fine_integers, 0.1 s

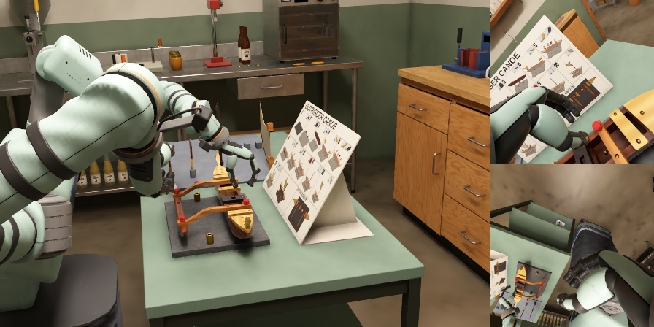R 339 -386 382, 34 93 -15, -28 -5 -96, 20, tips 13 23 105, 20 56 106, 5 56 105. L 537 125 145, 1 -3 -100, -100 -5 -1, 25, tips 13 -20 105, 20 -58 105, 5 -58 106. Base. Camera 318 -1127 626, 17 93 -32, 98 -19 -5
33945,-38614,38164,-16437,5097,-778,1993,1277,2303,10464,1977,5551,10551,536,5563,10541,53714,12511,14456,22671,-21590,470,2524,1272,-2031,10478,1968,-5832,10544,533,-5799,10551,0,0,0

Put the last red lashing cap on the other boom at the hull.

33933,-38597,38139,-16449,5101,-781,1987,1237,2361,10420,1975,5558,10550,565,5554,10601,52758,16832,15621,23735,-20342,368,2807,1282,-1857,10474,1967,-5961,10542,532,-5920,10551,0,-5,-1
